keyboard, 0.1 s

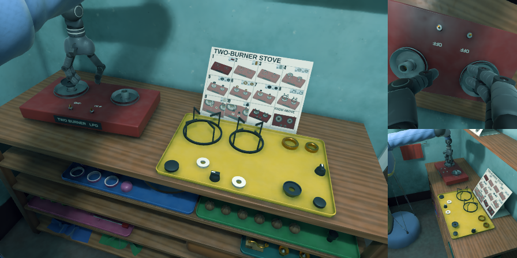R -411 514 964, -1 100 0, -100 -1 4, 64, tips 0 -43 177, 15 43 178, -15 43 178. Base. Camera 677, 3 61 79, 100 -5 0

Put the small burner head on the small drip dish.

> d24 s13 x6
